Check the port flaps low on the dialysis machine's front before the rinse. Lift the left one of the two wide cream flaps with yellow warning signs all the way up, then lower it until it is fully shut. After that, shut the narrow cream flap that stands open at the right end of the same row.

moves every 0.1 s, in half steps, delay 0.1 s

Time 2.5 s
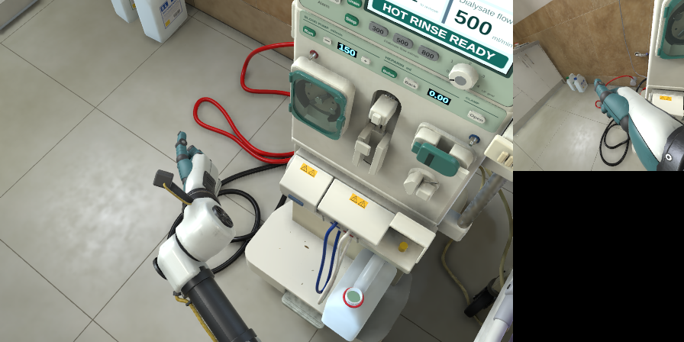C561 R451719366435566538552503585000t560598579i522558586m505559590r487555586l471551575e496702250

R550568497498526468500t496502499i500499498m500499498r500499498
R550568497496526468500i500499498m500499498l500500499
R550568497496526470500t498501500l500500499
R550568495496526470500i500499499m500499499l499500499
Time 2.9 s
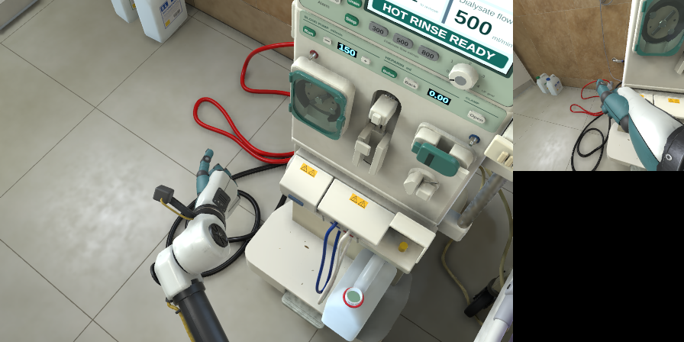C561 R462734366458578546566492575000t556600578i522556583m505557587r487554583l471549573e482717247

R550568495498526468500t509496502m500499499r502498498l499500498
R550566495498526468500
R550568495498526468500l499502500
R550568495498526470500r502498498l499502501
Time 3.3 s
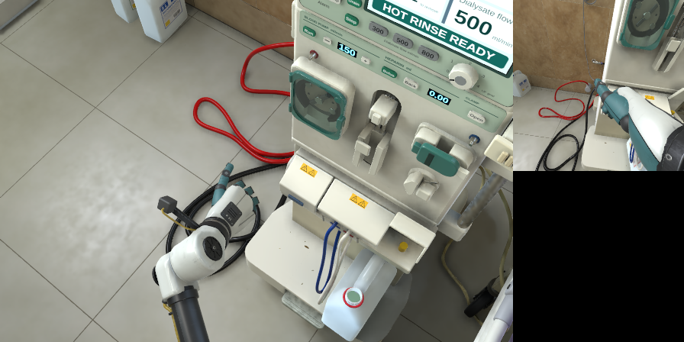C561 R474748365484585549575478562000t564597580i522555582m505556586r487554583l470547569e469726246

R550568495498526470500
R550566495496526468500r503498499
R550566495496526468500l498501501
R550566495498526468500
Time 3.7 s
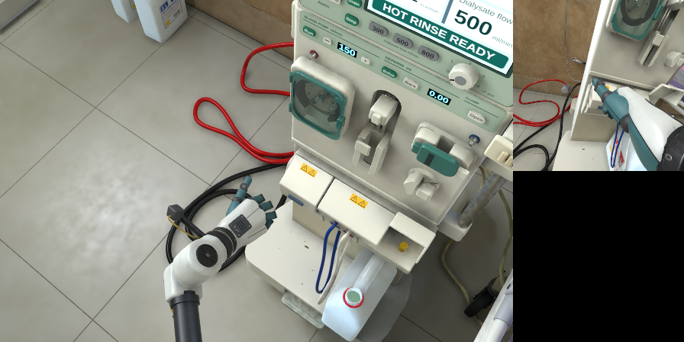C561 R485762365510587547579464549000t565596580i522555582m505556586r488553582l470546569e460730249

R552566495498526470500
R552566493498526470500r503499499
R552564493498526468500
R546562494496524470500l498502501
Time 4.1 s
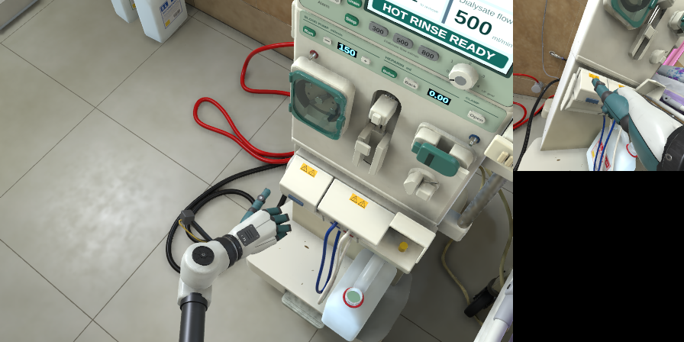C561 R496776364536583542578448536000t565596580i522555582m505556586r488552582l470545568e454731258

R542554496496520474500r503499499
R538546495497518478500
R523530493498512486500
R509510495r503499499l497501501
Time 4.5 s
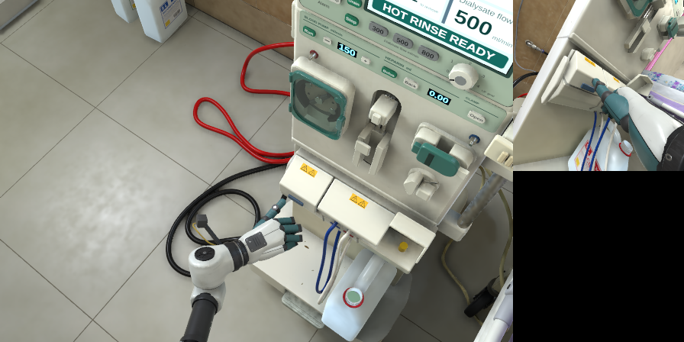C561 R505787363555576534572436527000t565596580i522555582m505556586r489552581l470545567e451728271

Rl498502502
Rl497501501
Rr503499499l498502502
hold
Rl497502502
R498492498r504499499
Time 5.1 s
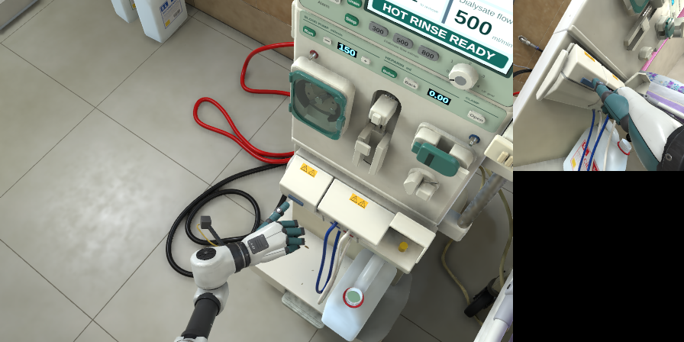C561 R506788362556576533572435526000t565596580i522555582m505556586r489551581l470544567e451728272

hold
hold
hold
R499498496l497502501
R499512496500500498500e500514502
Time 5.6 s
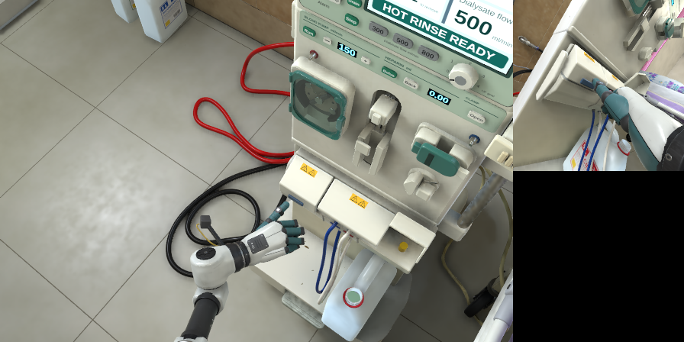C561 R506788362556576533572435526000t565596580i522555582m505556586r489550580l470544567e451728271

R499530494e502538498
R499546494e503558495
R500542498e505562491
R500528502e507554491
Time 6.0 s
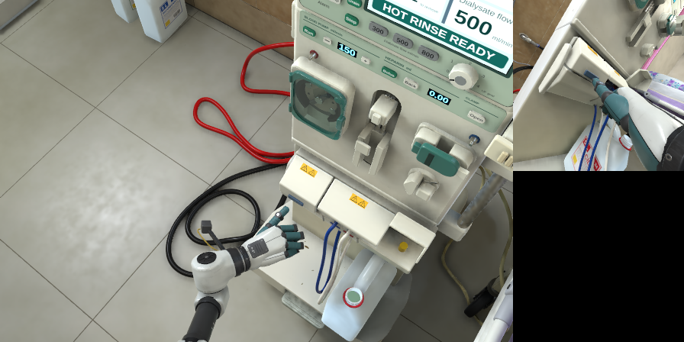C561 R506795361557576532571435527000t565596580i522555582m505556586r490550580l470544566e451737270

R499508504e505532495
R499490504502500500500
hold
hold
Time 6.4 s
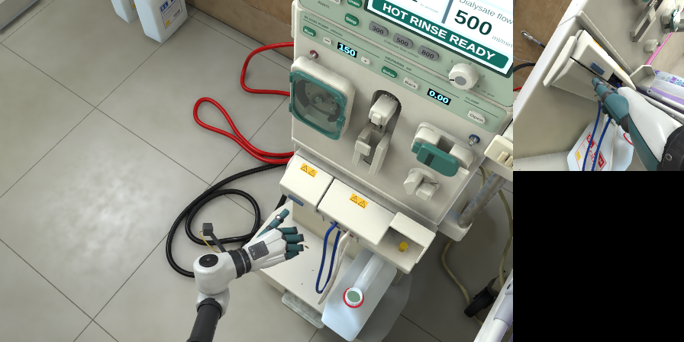C561 R506797363557575533571435526000t565596580i522555582m505556586r490550580l470544566e452741269

hold
hold
R505502509
R511504521
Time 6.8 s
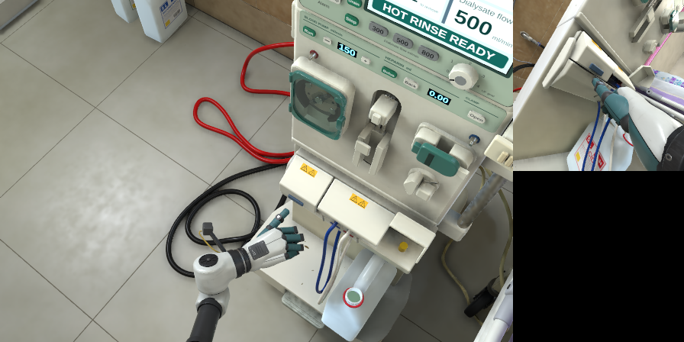C561 R506797362557575533571435526000t565596580i522555582m505556586r490550580l470544566e452741270

R516502526500500502500
R513498522
R512492516
R508486511
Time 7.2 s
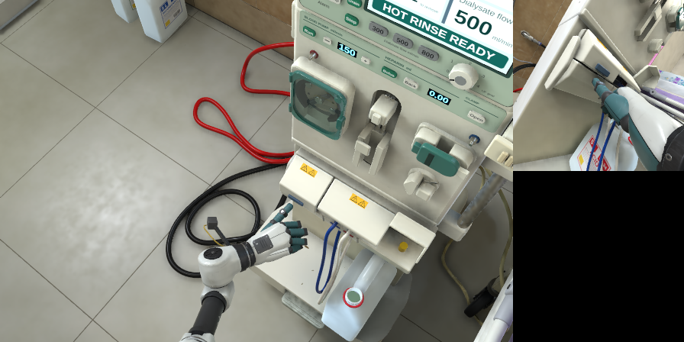C561 R509798367556576533572435526000t565596580i522555582m505556586r490550580l470544566e452739277

R505480503
R500476500
R497474494
R495470493t501499500
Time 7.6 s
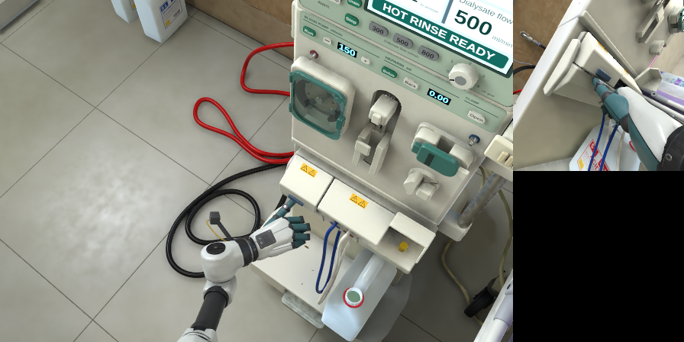C561 R510795368556576533572436526000t565596580i522555582m505556586r490550580l470544566e453739275

R493468491
R490466489t501501497
R488464487t498503496
R486460486t497506494
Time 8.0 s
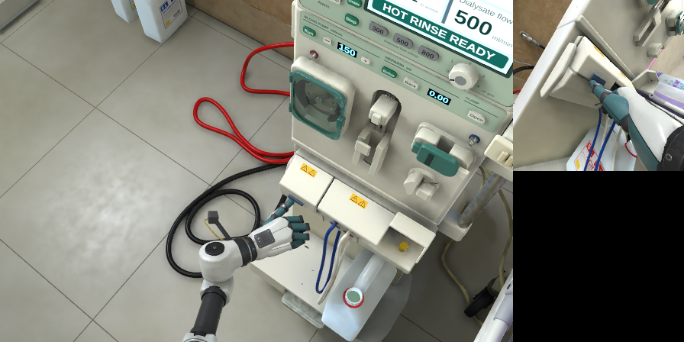C561 R509792366556577531572436527000t567590585i522555582m505556586r490550580l470544566e454740270

R488454487
R488458484t497505496
R492456487t499501499
R495446493
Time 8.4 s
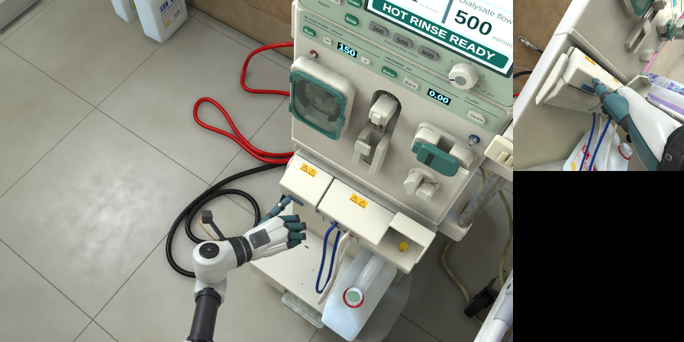C561 R506784364556576533572436526000t564596579i522555582m505556586r490550580l470544566e455741264

R502436500t501499501
R507432507
R512432516
R515434522
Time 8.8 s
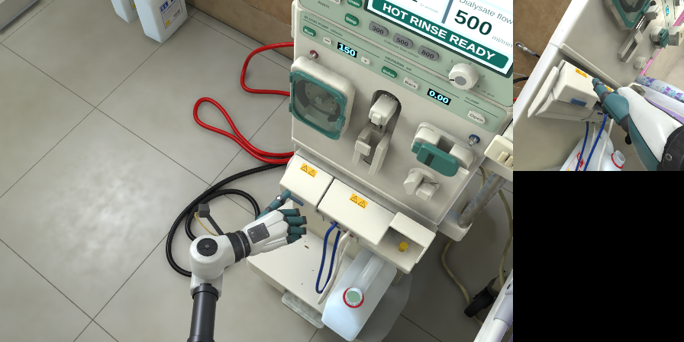C561 R507772365556576533572436526000t565596580i522555582m505556586r490550580l470544566e459740263

R520442526
R520450528
R519460524
R513470518
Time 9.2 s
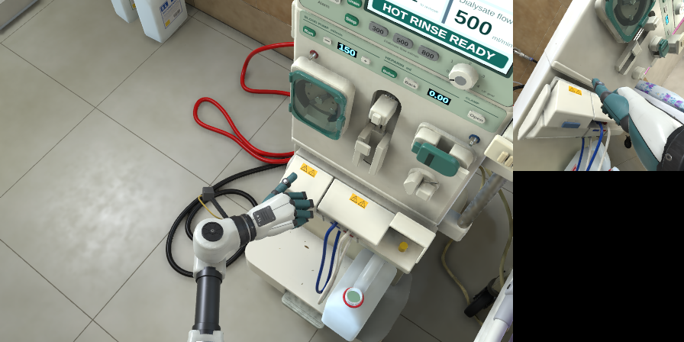C561 R511762370556576533572436526000t565595580i522555582m505556586r490550580l470544566e462738268

R507482509
hold
hold
hold
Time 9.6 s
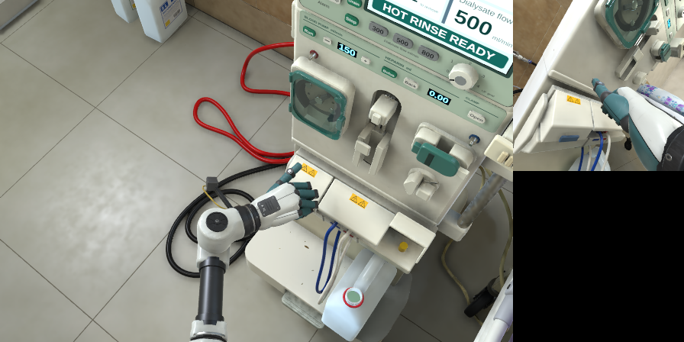C561 R512759372556576533572436526000t565595580i522555582m505556586r490550580l470544566e463737269

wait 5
R490518485
R478544473
R473570461
R473580463
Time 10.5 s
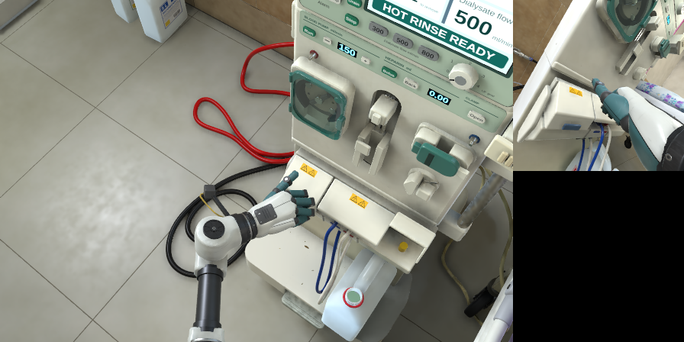C561 R509767368556576533572436526000t565595580i522555582m505556586r490550580l470544566e460739265

R478592469
R483598478
R493594491
R498586500
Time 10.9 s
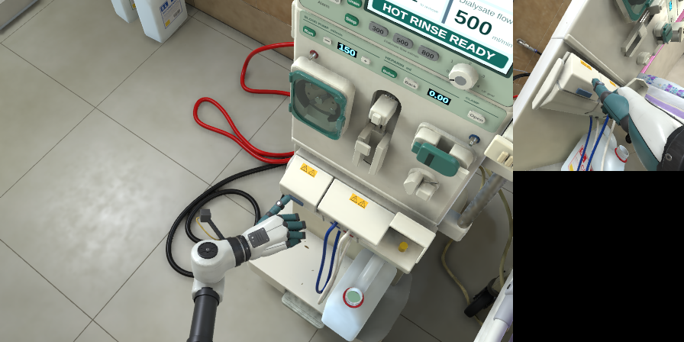C561 R506787363556576533572435526000t565595580i522555582m505556586r490550580l470544566e454741265

R508568511
R513550518
R517526524
R517508522
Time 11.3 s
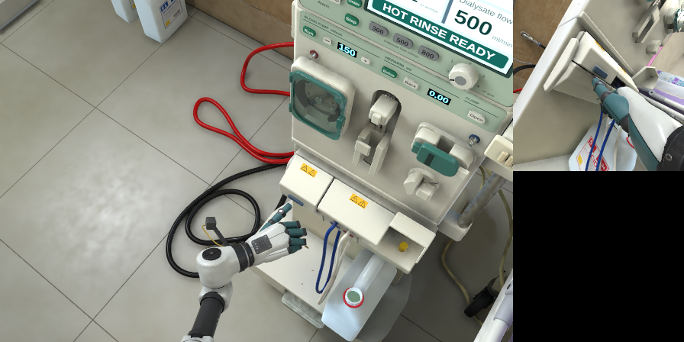C561 R508798367556576533572435526000t565595580i522555582m505556586r490550580l470544566e452739276

R512494515
R507484507
R503480504
R500476502
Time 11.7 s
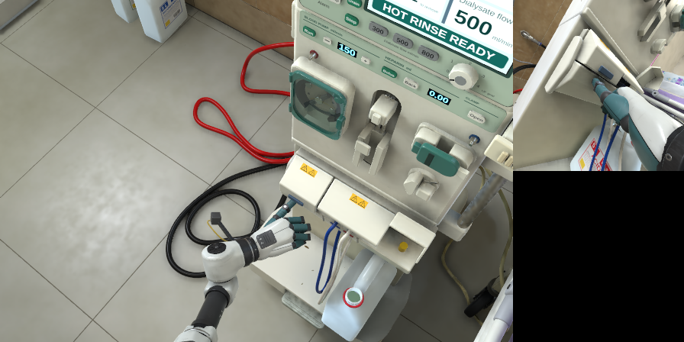C561 R510798369556576533572436526000t565595581i522555582m505556586r490550580l470544566e452738278

R500472502
R502468502t500501498
R502468502500502500500
R500466502
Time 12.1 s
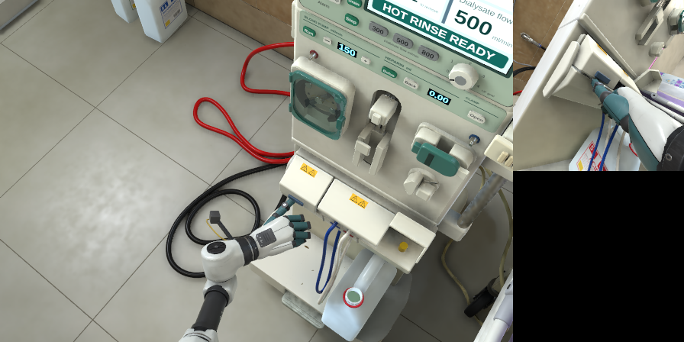C561 R510794369556576533572436527000t566593583i522555582m505556586r490550580l470544566e453739275

R500468502t498504496
Rt497505495
Rt497507494
Rt496508492
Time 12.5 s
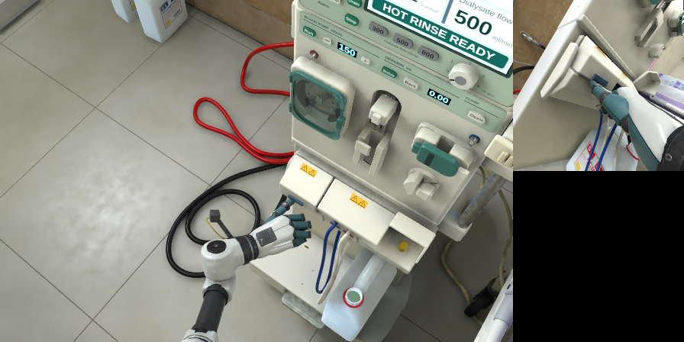C561 R510793368556576532572436528000t566590586i522555582m505556586r490550580l470544566e453739274

Rt495509491
R499474506
R499468504t495510490
R498462502t494510489
R496456503t493511488
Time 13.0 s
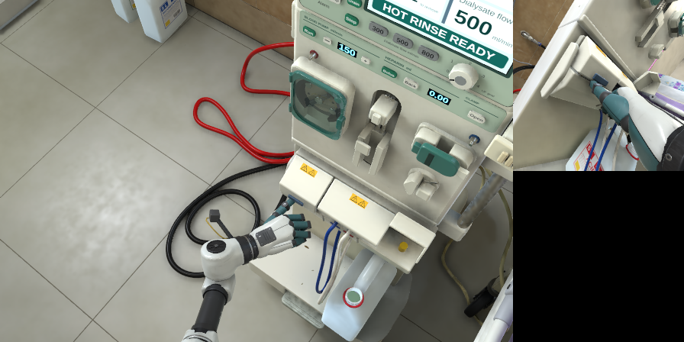C561 R510793368556577531572436528000t566590585i522555582m505556586r490550580l470544566e454740273

R496454503t493512487
Rt491513486
Rt490514485
Rt490513485
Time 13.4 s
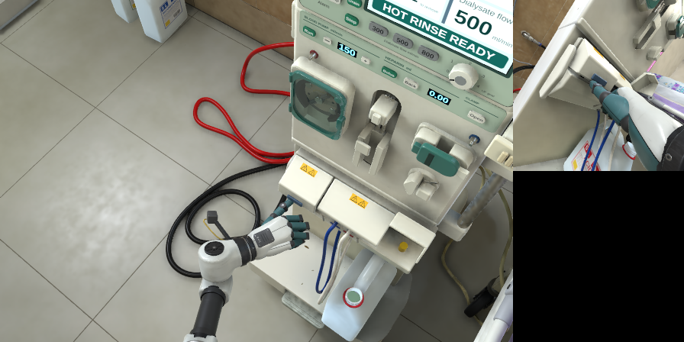C561 R508791366557576531571436529000t565592584i522555582m505556586r490550580l470544566e454740270

Rt492510488
Rt498502498
Rt505496505
R493484491t507492509
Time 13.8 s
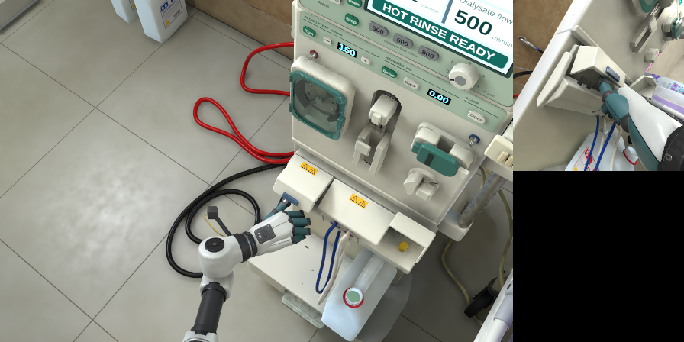C561 R510788368557576533571435526000t557604570i522555582m505556586r490550580l470544566e455740271

R487470482t506493508
R483456476
R485446478t502498502
R490436487
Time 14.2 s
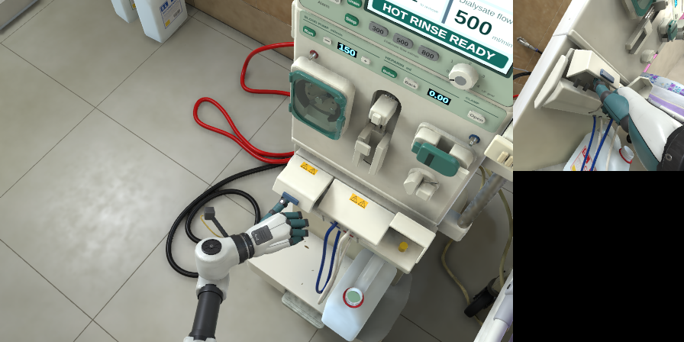C561 R507782365556576533572435526000t564596579i522555582m505556586r490550580l470544566e456741265

R500430498
R508428511
R515432520
R518438528
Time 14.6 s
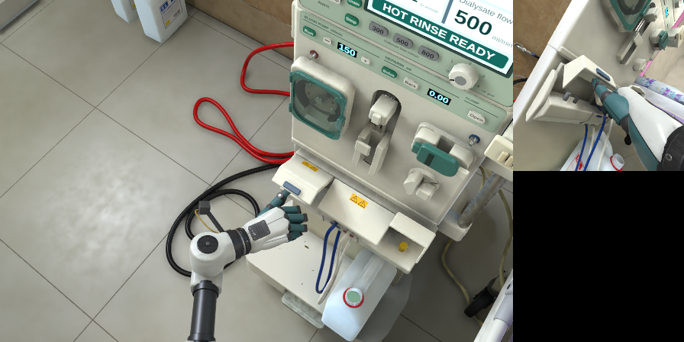C561 R508770366556576533572435526000t565595580i522555582m505556586r490550580l470544566e460740264

R520446528
R519458524t499500500
R515466520
R510478511
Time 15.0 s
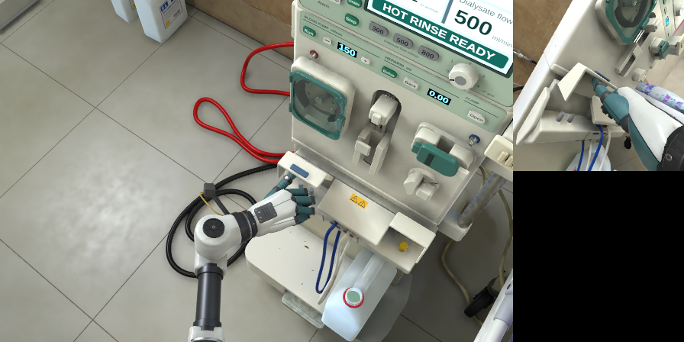C561 R512761371556576533572435526000t565595580i522555582m505556586r490550580l470544566e462737269

hold
hold
hold
R488502484t499502499
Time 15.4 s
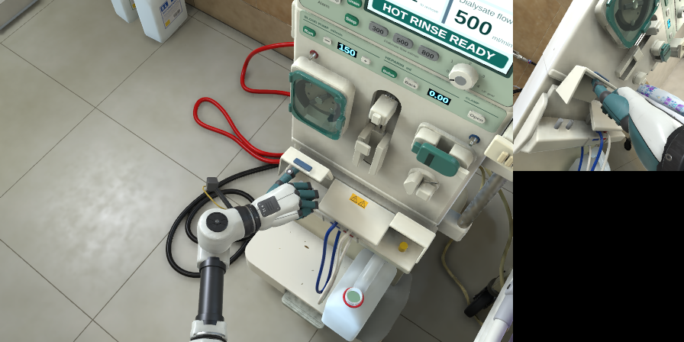C561 R513760372556576533572435526000t565594581i522555582m505556586r490550580l470544566e463737269

R476504469500500502500t499502498
R468486458497500505500
R473458465495500505500
R493442491493500505500t501499500
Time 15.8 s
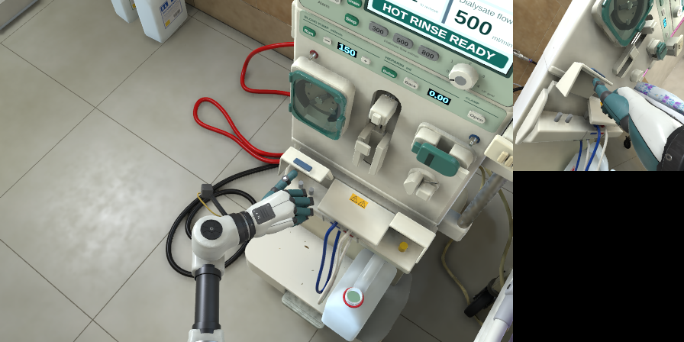C561 R508759367555577532573437527000t564596579i522555582m505556586r490550580l470544566e463738263

R510446517493500507500t501499501
R522472529493500505500
R520504526
R505528507
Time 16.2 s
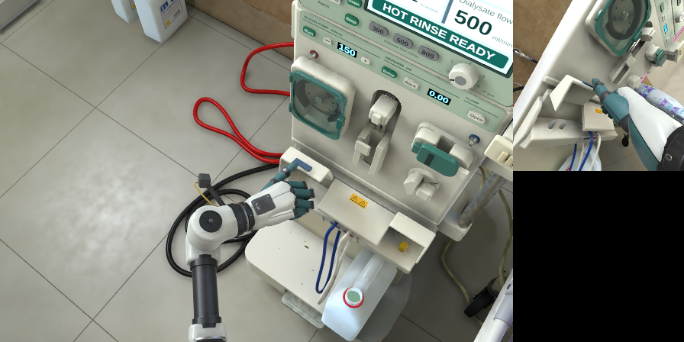C561 R510752369552581528575441530000t565595580i522555582m505556586r490550580l470544566e465736268

R488538487
R478550471
R477552467
R480562472
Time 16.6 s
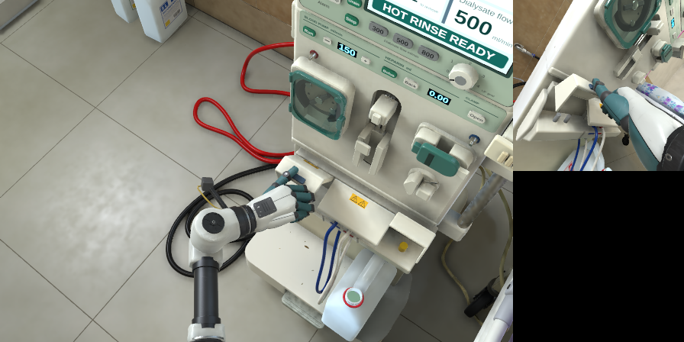C561 R508760367552580528575441530000t564596580i522555582m505556586r490550580l470544566e462739264

R490564485
R500560502
R512548516500500502500
R515536522
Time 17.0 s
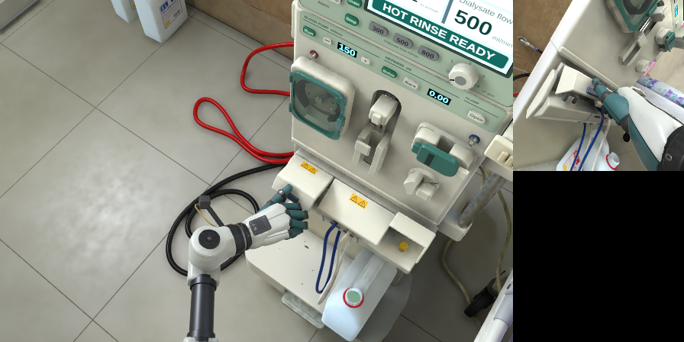C561 R507773365553580528575441530000t564596580i522555582m505556586r490550580l470544566e458740265

R513530518
R508524511
R505522507
R505520505
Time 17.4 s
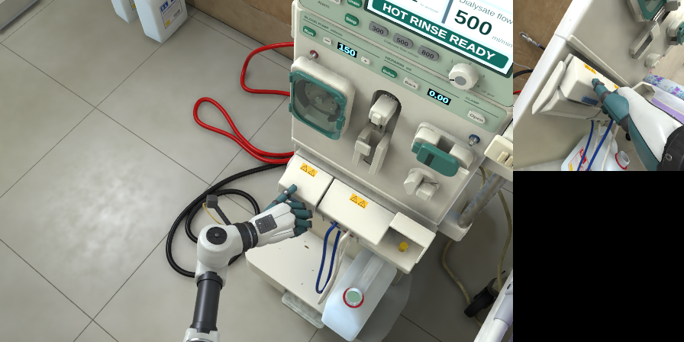C561 R510780369552581528575441530000t564596580i522555582m505556586r490550580l470544566e457739270

R505522503
R505528503
R506532503
R506534501t503494507
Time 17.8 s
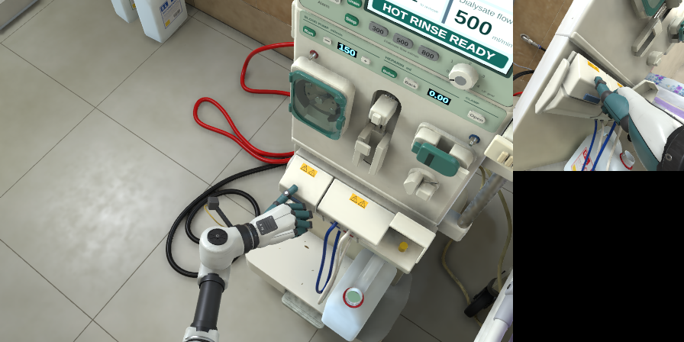C561 R510783370553579531574440529000t562601573i522555582m505556586r490550580l470544566e456739272

R506538501t504492509
R508542501t505490512
R508544499t505490513
R508542497t505488516
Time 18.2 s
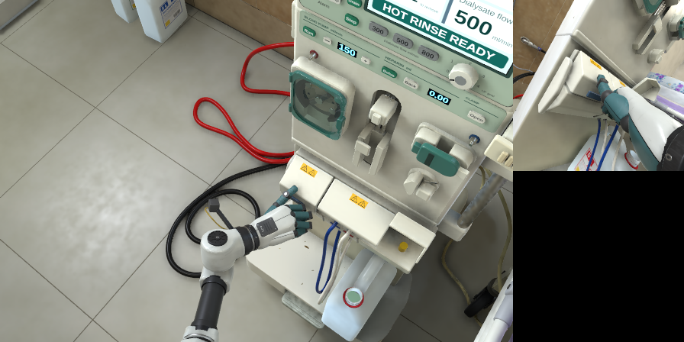C561 R510785371553578534573438527000t561603569i522555582m505556586r490550580l470544566e455738274

Rt506486518
Rt506485520
Rt506483521
Rt506482522
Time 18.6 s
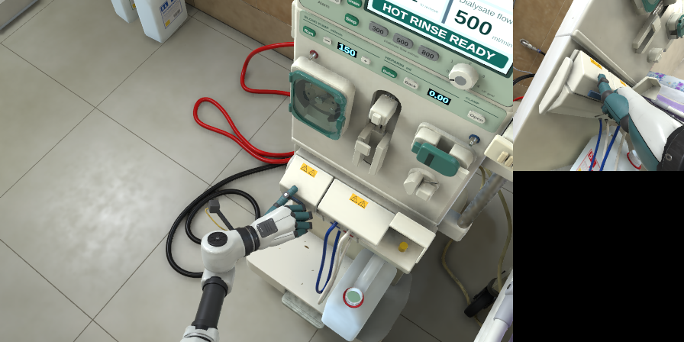C561 R510786371553577535573437526000t561604568i522555582m505556586r490550580l470544566e455738274

R505522489t505481523
R496496482t507479524
R493470475482504504500t507479523
R496454468484506504500t507481518
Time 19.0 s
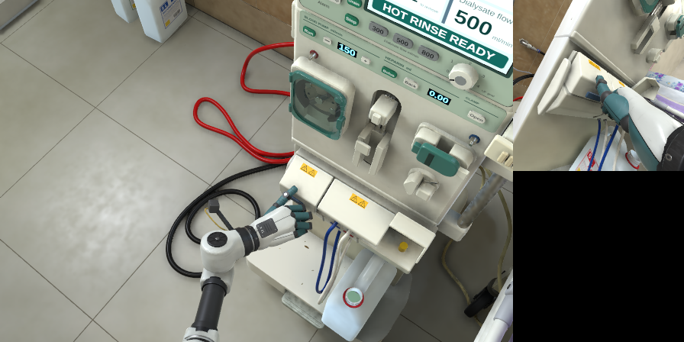C561 R509783370553578534574438527000t562597578i522555582m505556586r490550580l470544566e456740269

R507442461488512502500t507485512
R522432451492518499500t505489507
R537428443497522496500t498507494
R552438434499522496500t496512490
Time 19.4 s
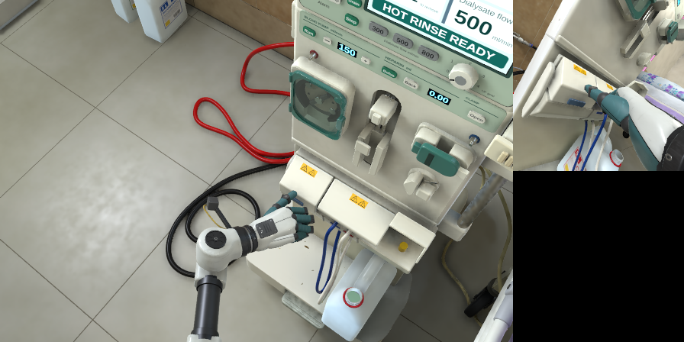C561 R512772362555580525577440524000t570580593i522555582m505556586r490550580l470544566e462739262

R562446433501524496500t496512490
R569450432501524496500t496507494
R572450434501524496500t498504496
R578450435501526496500
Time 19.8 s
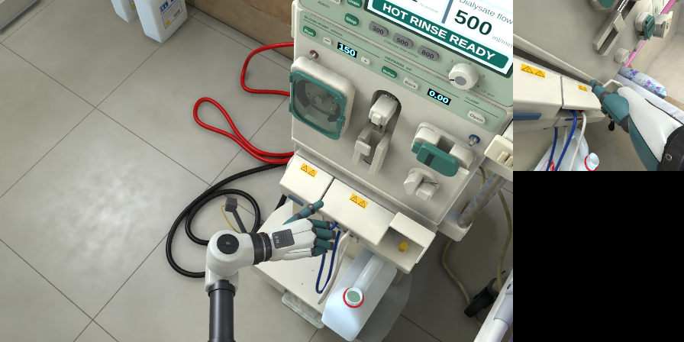C561 R525762348560578517578438511000t565594581i522555582m505556586r490550580l470544566e475733256

R583452442503526495500
R590452451503524495500
R592458463501518496500
R591466473500512498500
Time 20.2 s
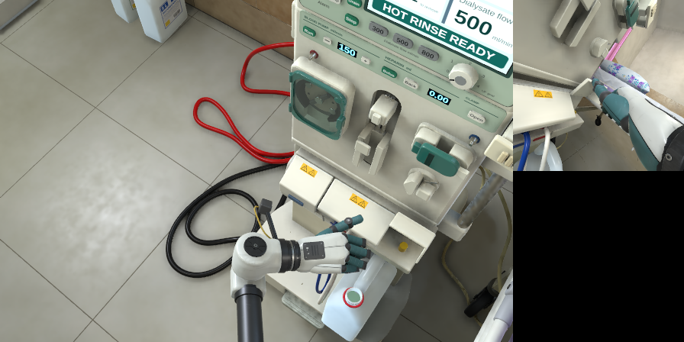C561 R542753338564576509577436497000t565595580i522555582m505556586r490550580l470544566e488722254

R584484480500510498500
R569508487
R539530487500504500500
R511538480498502502500
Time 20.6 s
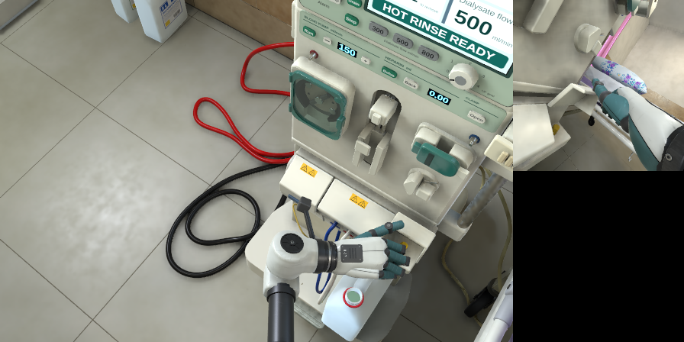C561 R558752334565576505576436493000t565595580i522555582m505556586r490550580l470544566e492718255

R488544471499500504500
R475552463497500506500t500500501
R473564467495500509500
R481570476495500509500t501499502
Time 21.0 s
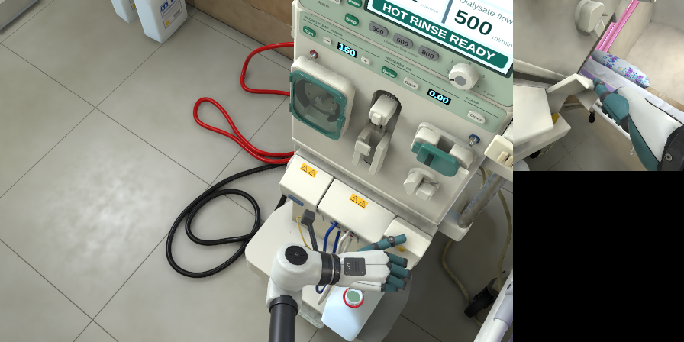C561 R556762329563578504578438493000t564596579i522555582m505556586r490550580l470544566e489721251

R493566493495500509500
R505552509497500506500
R511540521497500505500t500500499
R511532519498500502500
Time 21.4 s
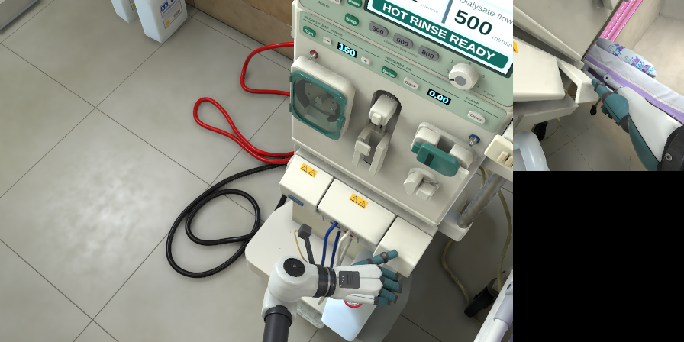C561 R555775329559581502581442494000t565596580i522555582m505556586r490550580l470544566e483727256

R508528513
R505524507
R505522505
R503524504t501499501
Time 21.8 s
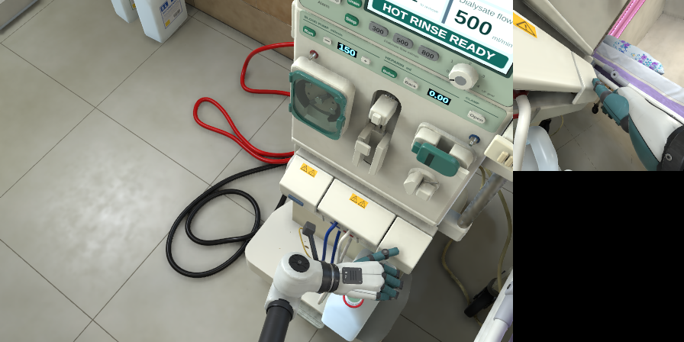C561 R557780331558581502581442495000t563597578i522555582m505556586r490550580l470544566e479729262

R504528501
R504530499t503496504
R504534499t505493507
R504538499t505492510
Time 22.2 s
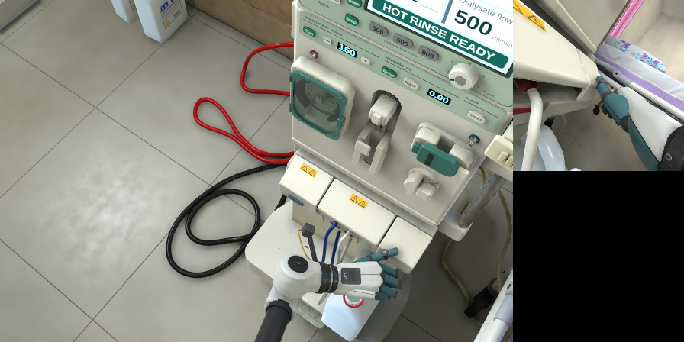C561 R557784333560580504580440494000t560602571i522555582m505556586r490550580l470544566e476730266

R504538497t506490512
Rt507489514
R503532492t507487516
Rt511483518
